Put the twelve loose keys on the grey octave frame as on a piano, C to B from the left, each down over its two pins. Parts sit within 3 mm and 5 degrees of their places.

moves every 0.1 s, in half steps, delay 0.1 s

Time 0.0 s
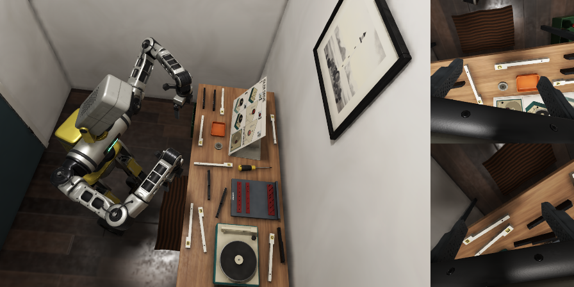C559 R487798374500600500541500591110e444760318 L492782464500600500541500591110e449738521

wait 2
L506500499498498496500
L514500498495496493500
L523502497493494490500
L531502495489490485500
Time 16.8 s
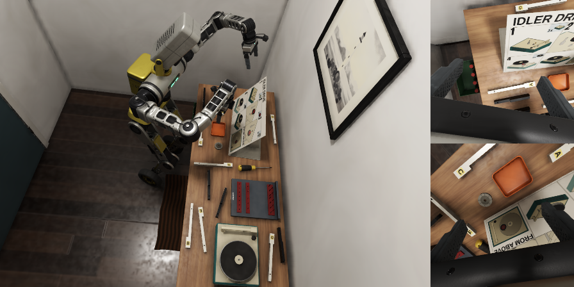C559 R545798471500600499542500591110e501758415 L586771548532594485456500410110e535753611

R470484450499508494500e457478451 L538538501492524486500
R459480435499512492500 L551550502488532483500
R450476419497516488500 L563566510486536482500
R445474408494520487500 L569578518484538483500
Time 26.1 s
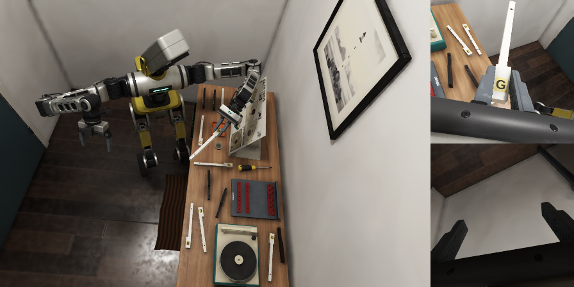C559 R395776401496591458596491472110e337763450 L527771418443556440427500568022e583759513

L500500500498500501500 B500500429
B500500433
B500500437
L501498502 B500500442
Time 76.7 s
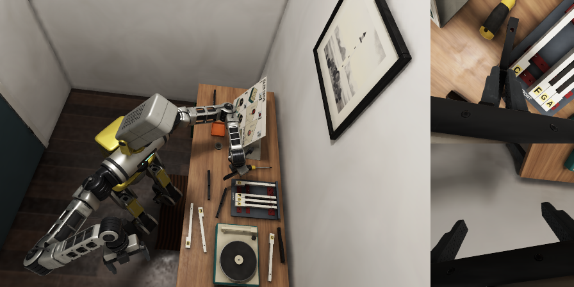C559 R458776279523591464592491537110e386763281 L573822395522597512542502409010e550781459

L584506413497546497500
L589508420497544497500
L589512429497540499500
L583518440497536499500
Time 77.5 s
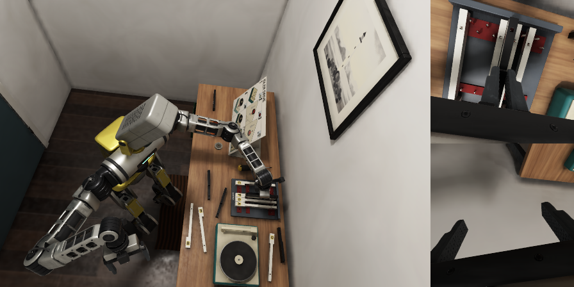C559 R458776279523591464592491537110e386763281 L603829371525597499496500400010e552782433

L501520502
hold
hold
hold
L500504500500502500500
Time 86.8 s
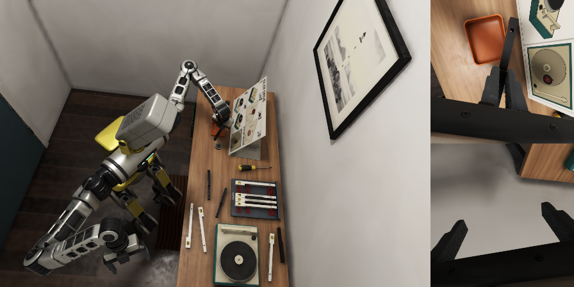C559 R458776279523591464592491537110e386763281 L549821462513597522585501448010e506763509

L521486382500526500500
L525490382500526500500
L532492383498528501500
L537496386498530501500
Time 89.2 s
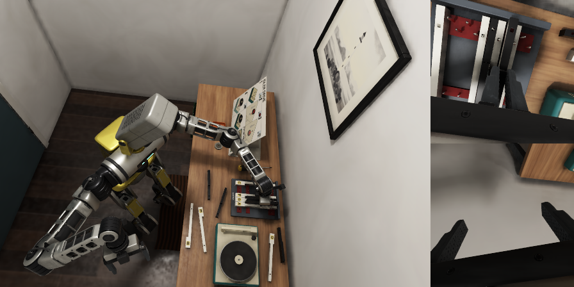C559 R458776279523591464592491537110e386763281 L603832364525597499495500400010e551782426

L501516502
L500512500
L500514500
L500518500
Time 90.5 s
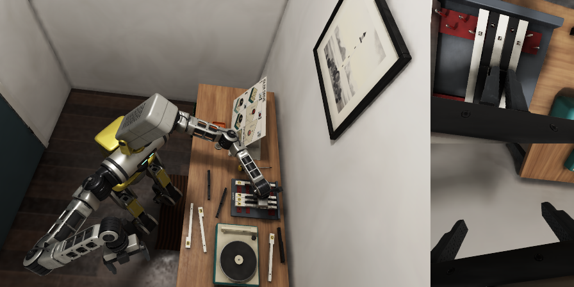C559 R458776279523591464592491537110e386763281 L603840364526597499495500400013e551786426

hold
hold
L499490498
L497472499500502500500
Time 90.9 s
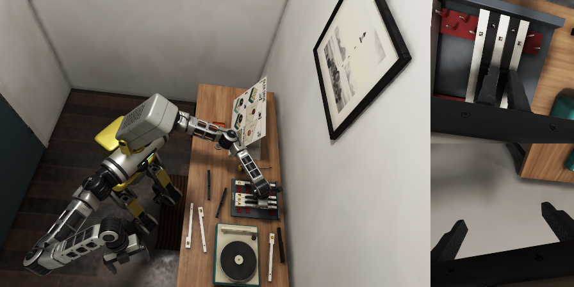C559 R458776279523591464592491537110e386763281 L603839364526597499495500400015e551785426

L482460493499508503500
L454460481501518506500
L426468471502528510510
L403480463504538514500
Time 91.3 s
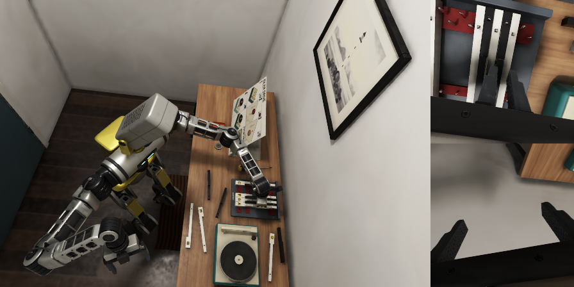C559 R458776279523591464592491537110e386763281 L596832361522597497485500401015e551783428

L393490459505546515500
L390496458507552517500
L391500460510554518500
L393502459510554518500
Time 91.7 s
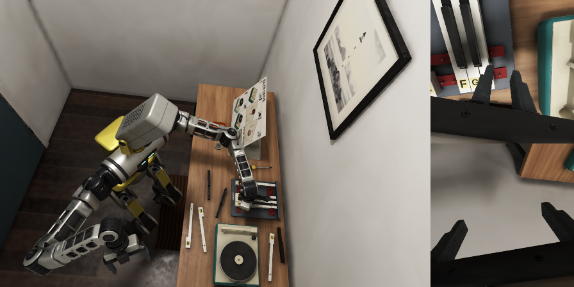C559 R458776279523591464592491537110e386763281 L572830352510599495451501413025e551783424

L394502461512556517500
L395502465515556513500
L397500464516556511500
L397500464516556511500
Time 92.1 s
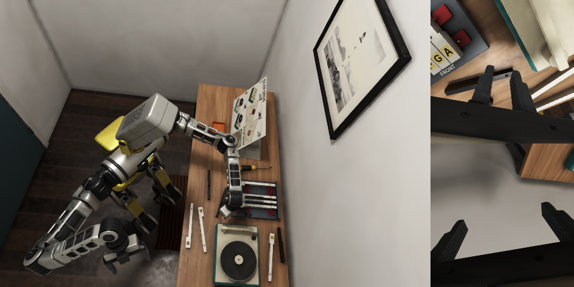C559 R458776279523591464592491537110e386763281 L546830343498600505416501446025e547783412

L397500464516554511500e469476428
L397502464517550508500e463466429
L402504464515546504500e455472426
L409512467512540503500
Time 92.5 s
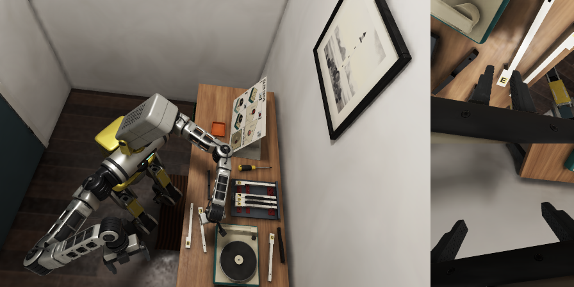C559 R458776279523591464592491537110e386763281 L526830336496598518402500478025e538778395

L427520473509530500500
L446528480507522501500
L467532488504514500500
L487528495502506499500
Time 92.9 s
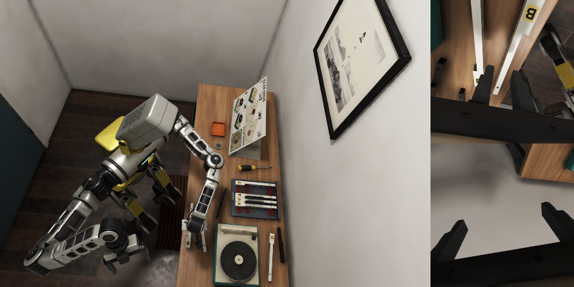C559 R458776279523591464592491537110e386763281 L511835331500597525400500500025e530780386

L497518499
L500508500
L500502500
hold
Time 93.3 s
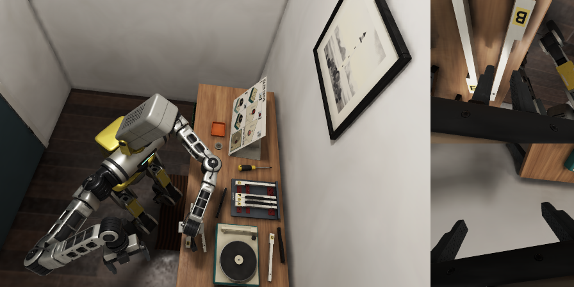C559 R458776279523591464592491537110e386763281 L510839330501597526400500502025e529781386

hold
L498514501
L499530503500502500500
L499538503
L500538500500500500500
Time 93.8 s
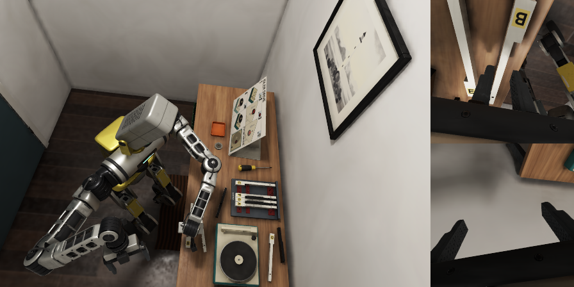C559 R458776279523591464592491537110e386763281 L510843331501597526400500502025e529784386

L500530500
L500520500
L500512500
hold
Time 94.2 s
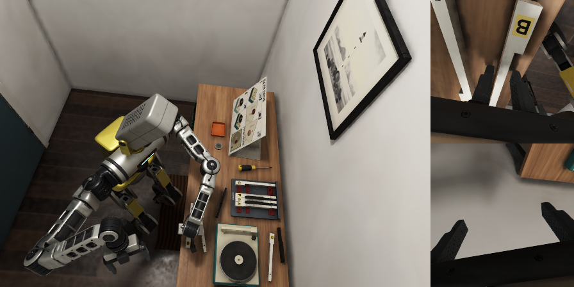C559 R458776279523591464592491537110e386763281 L510849331500597526400500502025e528786386

hold
L500500500500500500475
hold
hold
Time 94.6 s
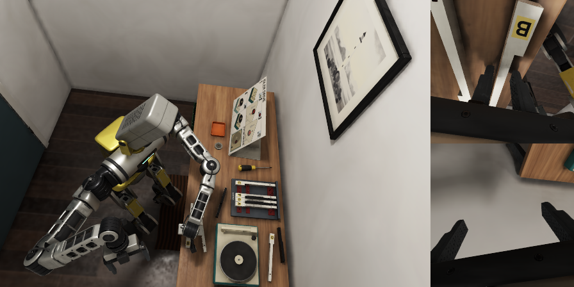C559 R458776279523591464592491537110e386763281 L510849331501597526400500502011e528786386

hold
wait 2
L500482500
L503462501500502500500
L515444504500508500500
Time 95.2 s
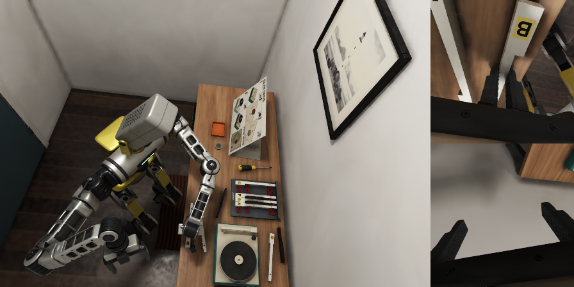C559 R458776279523591464592491537110e386763281 L510846331501597526400500503011e529784386

L528434510500518500500
L556436517500532500500
L580444524500544500500e536446532
L593454527500552500500e539448540
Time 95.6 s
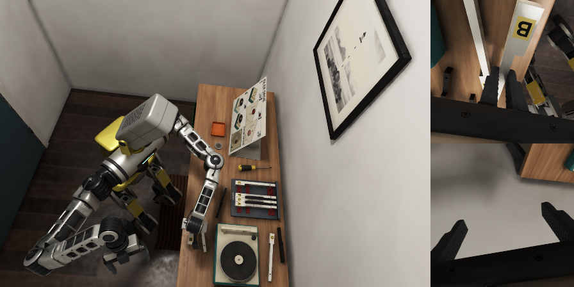C559 R458776279523591464592491537110e386763281 L522832334507597524403500526011e535775391

L596466530502556499500e536462548
L596478530502558499500
L595484528500558500500
L595490528500560500500
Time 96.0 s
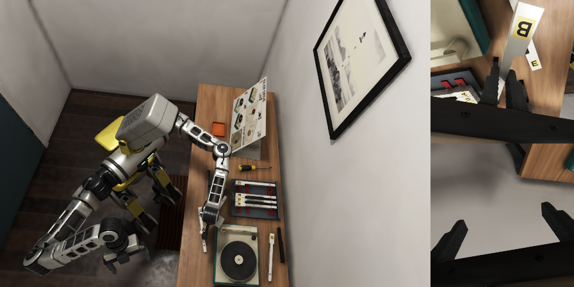C559 R458776279523591464592491537110e386763281 L541826340516597520420500560011e543768402

L595496528502560499500
L597500528500560500500
L597500528500560500500
L598500529500558500500
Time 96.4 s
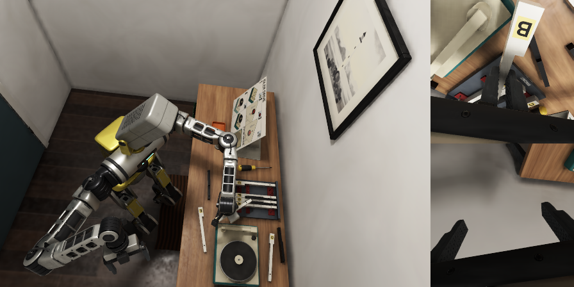C559 R458776279523591464592491537110e386763281 L562825347523597511455500590011e548767414

L598500529499554498500e517514549
L591508528499548498500e513516540
L578518525502540499500
L555530515502528499500
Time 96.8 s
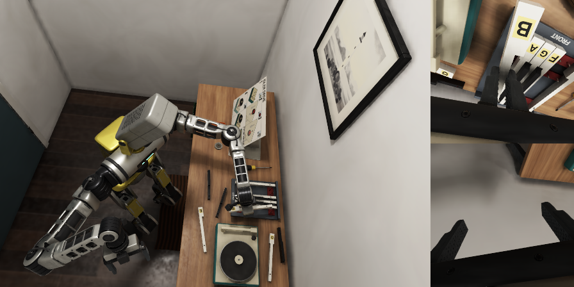C559 R458776279523591464592491537110e386763281 L583827353525597501493500600011e551770422

L530540509500518500500
L512536503499510498500
L503526501
L497512499500500500500
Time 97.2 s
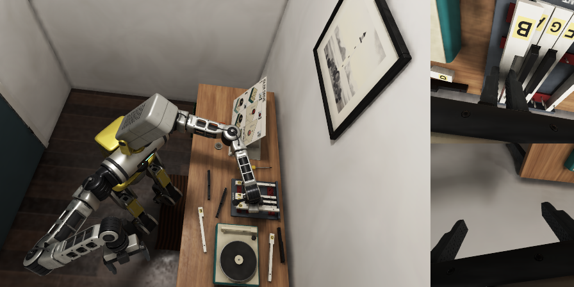C559 R458776279523591464592491537110e386763281 L589834355526597498505500600011e551774423

hold
L500500500
L500500500
hold
L500502500
L502506499
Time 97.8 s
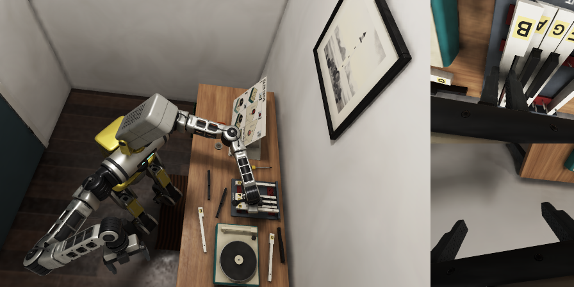C559 R458776279523591464592491537110e386763281 L589836355526597499505500600011e551774423

L502508499
L500510500
L500514500
L500518500
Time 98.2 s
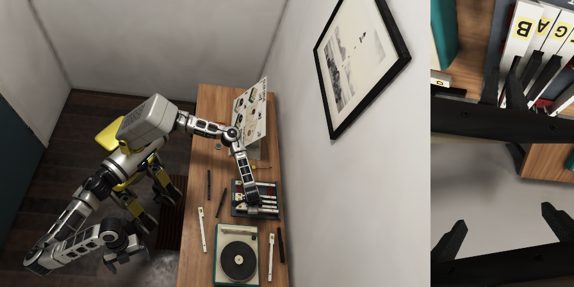C559 R458776279523591464592491537110e386763281 L589838355526597499505500600011e551775423

L500520500
L500522500
L500518500
L500510500
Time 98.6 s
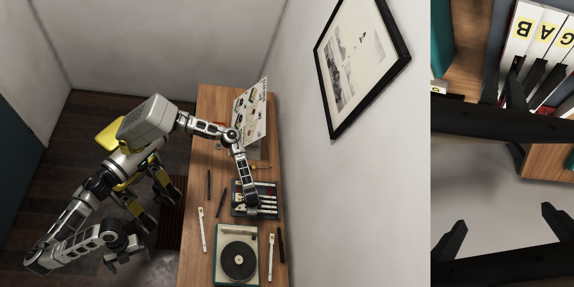C559 R458776279523591464592491537110e386763281 L589843355526597499505500600011e551777422

L500504500
hold
hold
L500500500500500500510
L500500500500500500505
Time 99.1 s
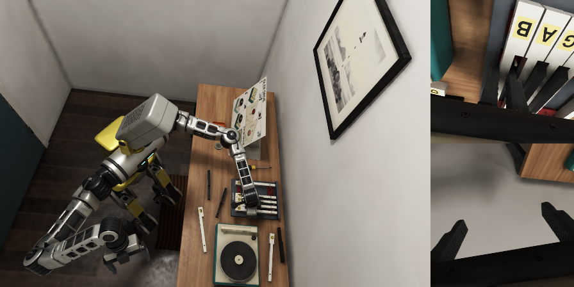C559 R458776279523591464592491537110e386763281 L589843355526597499505500600021e551778422

hold
hold
L500492500
L500474500
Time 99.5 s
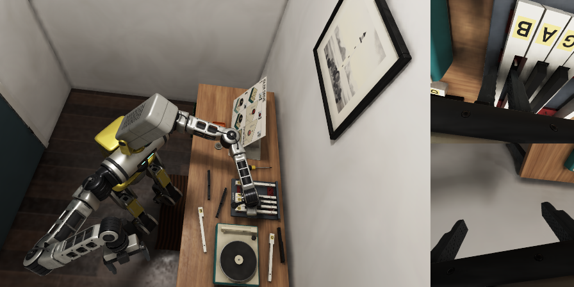C559 R458776279523591464592491537110e386763281 L589843354526597499505500600016e551777422

L496452500500496500500
L489436496499488503500
L470430487500474504509
L446432476501458506500
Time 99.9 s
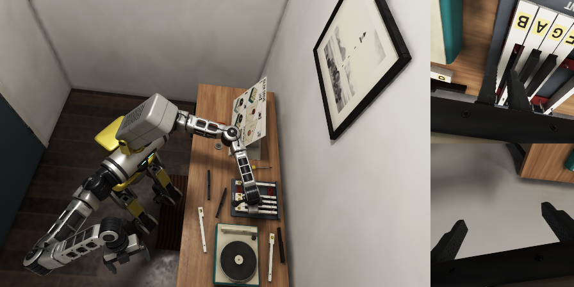C559 R458776279523591464592491537110e386763281 L586830353524597501494501600021e551771421

L430440469499446507500
L422452466498440510500
L419468465498438510500
L420478463495436509500
